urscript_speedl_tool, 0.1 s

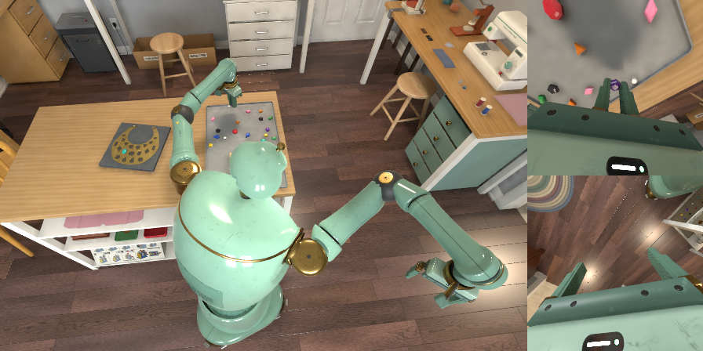R 475 816 157, 0 100 0, -83 0 56, 110. L -149 948 1041, 2 100 3, -68 -1 74, 17. Base. Camera 1009, 0 84 54, 100 0 0

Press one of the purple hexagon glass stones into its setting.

speedl(in_tool([0.000, 0.000, 0.000, 0.00, 0.00, 0.00]), a=5) # right
rq_move(0) # right
speedl(in_tool([0.224, 0.054, -0.010, 0.01, 0.02, -0.11]), a=5) # left
rq_move(234) # left
set_base([0.000, 0.000, 0.00])
